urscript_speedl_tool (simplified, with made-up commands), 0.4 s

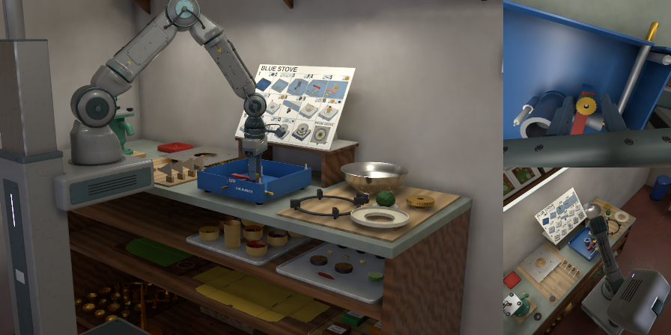R 9 436 1731, -1 100 -1, -35 -1 -94, 36. Base. Camera 508, 0 23 97, 100 0 0

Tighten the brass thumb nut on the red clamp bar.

speedl(in_tool([-0.001, -0.002, 0.001, 0.01, -0.02, -2.20]), a=5)
rq_move(171)
set_base([0.000, 0.000, 0.000])
